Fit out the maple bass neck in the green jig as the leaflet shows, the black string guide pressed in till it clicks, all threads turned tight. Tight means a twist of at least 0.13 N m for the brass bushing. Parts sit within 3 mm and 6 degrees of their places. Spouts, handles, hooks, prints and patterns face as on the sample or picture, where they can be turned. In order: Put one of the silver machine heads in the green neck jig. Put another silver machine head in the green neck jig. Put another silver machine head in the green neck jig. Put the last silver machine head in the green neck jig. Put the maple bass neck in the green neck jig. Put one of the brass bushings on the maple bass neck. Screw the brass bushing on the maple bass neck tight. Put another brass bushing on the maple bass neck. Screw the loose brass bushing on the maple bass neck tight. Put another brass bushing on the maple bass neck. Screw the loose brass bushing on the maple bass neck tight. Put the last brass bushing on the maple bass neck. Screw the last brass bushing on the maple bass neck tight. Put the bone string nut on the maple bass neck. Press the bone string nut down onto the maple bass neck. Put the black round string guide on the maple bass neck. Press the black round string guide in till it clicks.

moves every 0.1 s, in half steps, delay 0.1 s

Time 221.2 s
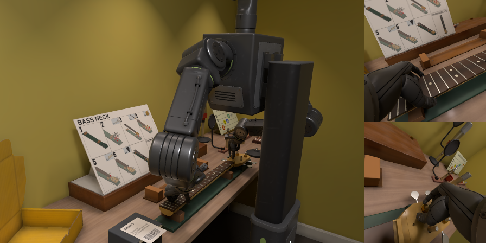C514 R567628597500600500485500599014t513521604i513559606m505536561r491534554l482533549e626564526 L503630487524590537584500446034t512492604i512429605m505462553r492464547l482465543e499554394

R520500505e515488502
R524500504i499497499e515488500
R527500499i499496499e516486498
R523500492i499495499
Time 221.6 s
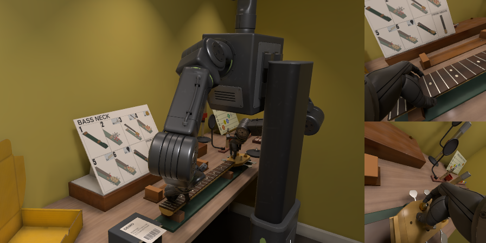C514 R570628597499600500485500599015t513521604i513561606m505536562r492533555l482533549e628563526 L503630487524590537584500446034t512492604i512429605m505462553r492464547l482465543e499554394

R519500493i500494499
R511500520i501493499
R504500548i501492499
R494500547
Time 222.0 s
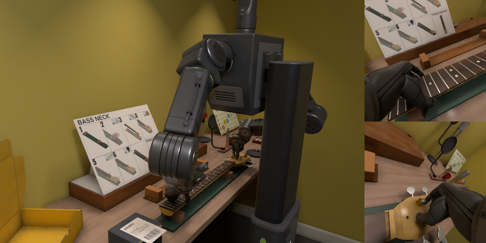C514 R572628598499600500485500599013t513521604i512558605m505536562r492533555l482533549e630561526 L503630487524590537584500446034t512492604i512429605m505462553r492464547l482465543e499554394

R487500528i500499500l500500501
R483498504i500503500
R480498493
R478498493
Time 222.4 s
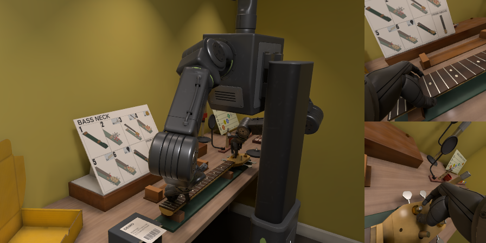C514 R571628602499600500485500599013t511520604i513555605m505536562r492533556l482533550e629563531 L503630487524590537584500446034t512492604i512429605m505462553r492464547l482465543e499554394

R475500498t502501501
R477500506
R481500507t503503500
R489500480t503505500
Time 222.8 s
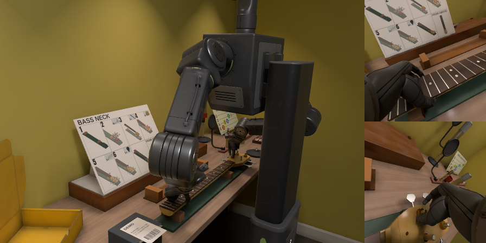C514 R567628602499600500485500599017t511517605i513557605m505537562r492533556l482533550e627565530 L503630487524590537584500446034t512492604i512429605m505462553r492464547l482465543e499554394

R498500451t503506499
R506500453
R514500474t500500499
R518500497t499499500
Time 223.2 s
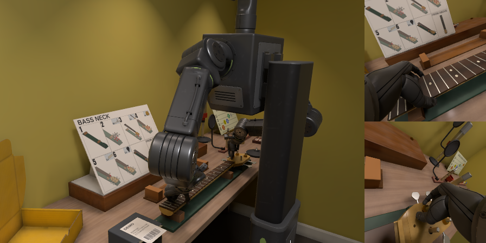C514 R567628596499600500485500599011t514523604i513558605m505537562r492533556l482533550e626565526 L503630487524590537584500446034t512492604i512429605m505462553r492464547l482465543e499554394

R520500507t498498500
R524502506e507492494
R525500502i499497500e508490490
R525500494e509490485
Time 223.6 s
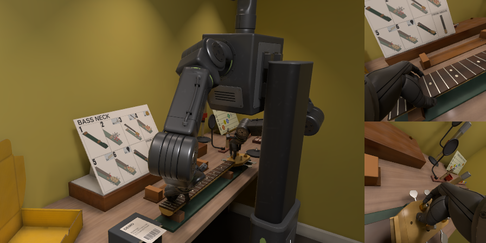C514 R569628597499600500485500599015t513521604i513561605m505537562r492533556l482533550e627563526 L502630487524590537584500446034t512492604i512429605m505462553r492464547l482465543e499554394

R521500493i499495500e510490491
R513500519i500494499e506498517
R504500548i501493499e501506543
R494500549i501494499e495512545
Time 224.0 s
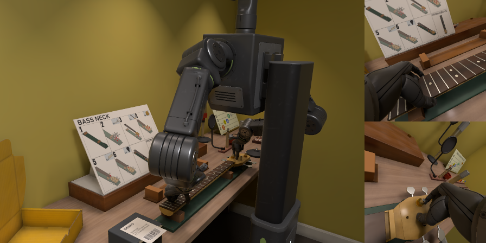C514 R572628598499600500485500599014t512521604i512558605m505536562r492533556l482533550e629562525 L503630487524590537584500446034t512492604i512429605m505462553r492464547l482465543e499554394

R487500528i500499500e490512525
R483500504i500502500e489510505
R479500491e487510497
R477500491t502501500
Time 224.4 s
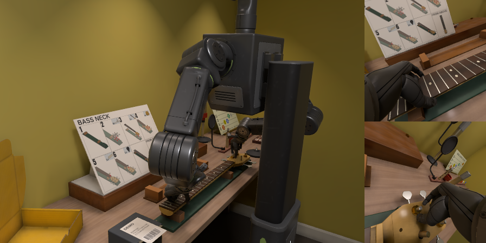C514 R571628602499600500485500599014t511520604i513556605m505536562r492533556l482533550e628563529 L503630487524590537584500446034t512492604i512429605m505462553r492464547l482465543e499554394

R477500498
R479500507
R481500507t502503500
R489500480
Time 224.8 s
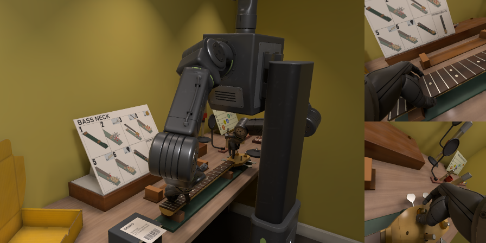C514 R568628602499600500485500599016t512518605i513557605m505537562r492533556l482533550e626565529 L503630487524590537584500446034t512492604i512429605m505462553r492464547l482465543e499554394

R496500452t502505499
R506500453t501505499
R514498474t500501500
R518500497t499499500
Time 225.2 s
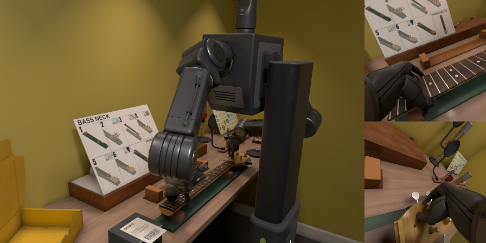C514 R567628596499600500485500599012t514523604i513558605m505537562r492533556l482533550e625565525 L503630487524590537584500446034t512492604i512429605m505462553r492464547l482465543e499554394

R521500509
R523502509
R525500502
R525500492i499496500
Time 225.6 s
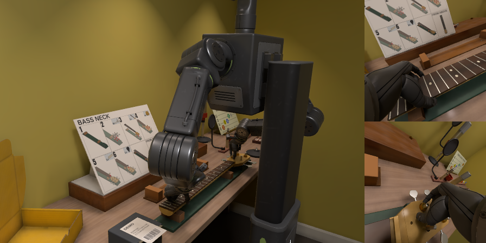C514 R569628597499600500485500599014t513522604i513560605m505537562r492533556l482533550e627563525 L502630487524590537584500446034t512492604i512429605m505462553r492464547l482465543e499554394

R521500493
R513500519i500494499
R504500548i501493499
R494500547i501494499
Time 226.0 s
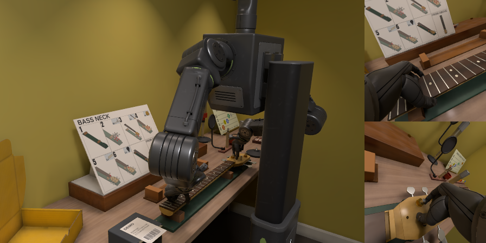C514 R572628597499600500485500599014t513522604i512560606m505536562r492533556l482533550e629562524 L503630487524590537584500446034t512492604i512429605m505462553r492464547l482465543e499554394

R487500528i500499500
R483500504i500502500
R480498493
R478498493e488510501
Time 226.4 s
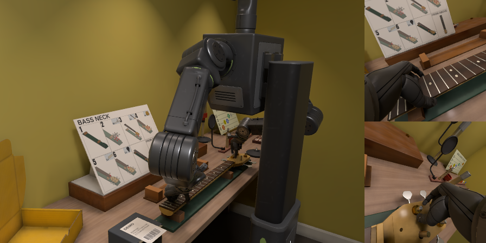C514 R571628602499600500485500599014t511520604i513556605m505536562r492533556l482533550e628563529 L503630487524590537584500446034t512492604i512429605m505462553r492464547l482465543e499554394

R477500498t502501500e489510507
R479500507t502502500
R481500507
R489500480
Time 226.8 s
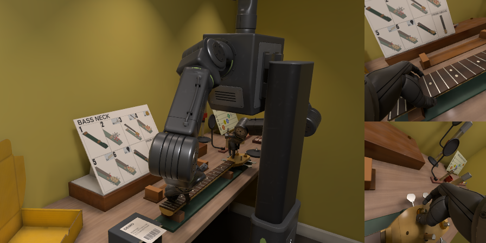C514 R568628602499600500485500599016t512518605i513557605m505537562r492533556l482533550e626565530 L503630487524590537584500446034t512492604i512429605m505462553r492464547l482465543e499554394

R496500452t502505500
R506500453t501504500
R514500474t500501500
R518500497t499499500
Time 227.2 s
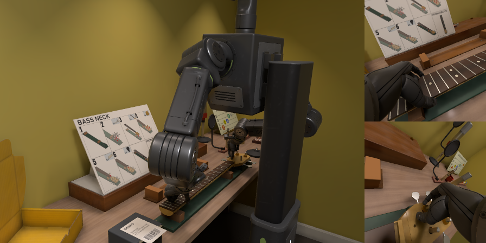C514 R567628597499600500485500599012t514522605i513557605m505537562r492533556l482533550e626565526 L503630487524590537584500446034t512492604i512429605m505462553r492464547l482465543e499554394

R520500507
R522502507
R525500502i499497500
R525500494
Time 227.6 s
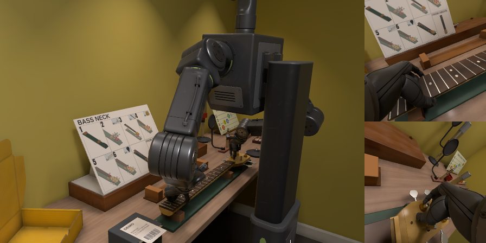C514 R569628597499600500485500599015t513521605i513561606m505537562r492533556l482533550e627563525 L502630487524590537584500446034t512492604i512429605m505462553r492464547l482465543e499554394

R522500488i500495500
R513500488i500493499
Ri501492499
R503500495
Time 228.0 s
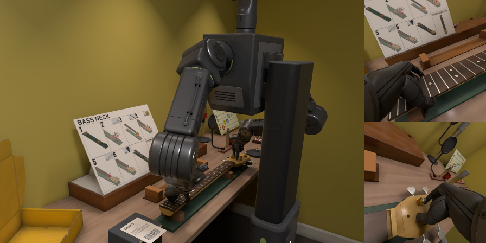C514 R573628596499600500485500599015t513521605i512561606m505536562r492533556l482533550e629561524 L503630487524590537584500446034t512492604i512429605m505462553r492464547l482465543e499554394

Ri501493499
Ri501493498
hold
hold
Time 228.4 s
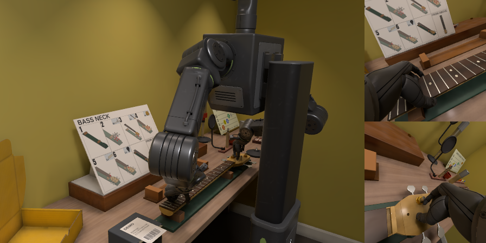C514 R573628596499600500485500599012t513521605i512556605m505536562r492533556l482533550e629561523 L503630487524590537584500446034t512492604i512429605m505462553r492464547l482465543e499554394

R496500532i501499500
R494500557i500501501
R489500554i500503501
R485500531i500504501
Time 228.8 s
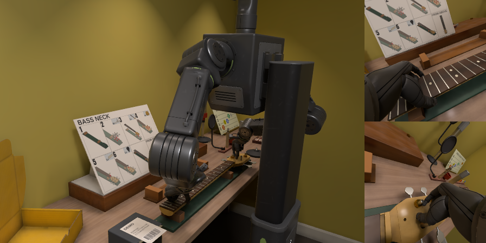C514 R572628600499600500485500599011t513521605i513554605m505536562r492533556l482533550e629562526 L503630487524590537584500446034t512492604i512429605m505462553r492464547l482465543e499554394

R483500504i500503500
R482500492
R480500493i499501500
R477500498
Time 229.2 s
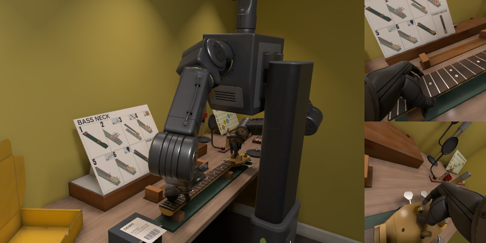C514 R570628602499600500485500599014t511520605i513557605m505537562r492533556l482533550e627564529 L503630487524590537584500446034t512492604i512429605m505462553r492464547l482465543e499554394

R477500506e489510513
R479500507t503502500
R489500480t503504499
R498500453
